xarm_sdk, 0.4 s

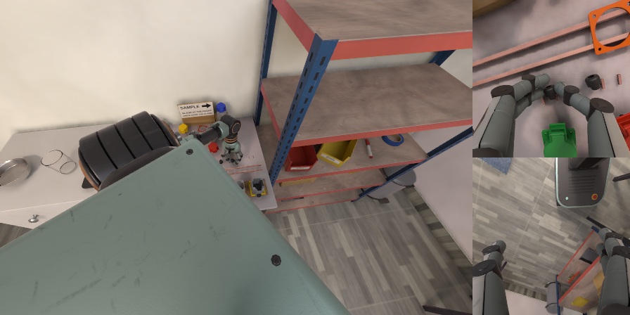R 181 -255 99, 1 0 -100, 0 100 0, 126, tips 0 -75 146, 12 74 147, -12 74 147. L 376 438 20, -9 -15 -99, -63 77 -6, 9, tips 0 13 144, 12 -10 144, -12 -17 146. Base. Head 51 57. Camera 95 55 795, 34 42 -84, 78 -63 0
right.set_servo_cartesian([181.2, -254.5, 99.4, -179.8, 0.3, -180.0])
right.set_gripper_position(850)
right.move_thumb(0.0, -74.9, 145.6)
right.move_index(11.5, 73.6, 146.7)
right.move_middle(-11.5, 73.6, 146.7)
left.set_servo_cartesian([375.6, 438.3, 20.1, -176.5, -9.3, -141.3])
left.set_gripper_position(61)
left.move_thumb(0.0, 12.8, 143.7)
left.move_index(11.5, -9.9, 144.4)
left.move_middle(-11.5, -16.7, 146.3)
base.move(0.0, 0.0, 0.0)
head.move(51.2, 57.3)

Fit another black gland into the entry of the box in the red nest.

right.set_servo_cartesian([181.0, -254.6, 99.4, -179.8, 0.3, -180.0])
left.set_servo_cartesian([370.7, 430.1, 40.2, -176.5, -9.3, -141.3])
left.set_gripper_position(0)
left.move_thumb(0.0, 4.2, 141.2)
left.move_index(11.5, -6.3, 143.4)
left.move_middle(-11.5, -4.4, 141.8)
head.move(51.1, 57.3)
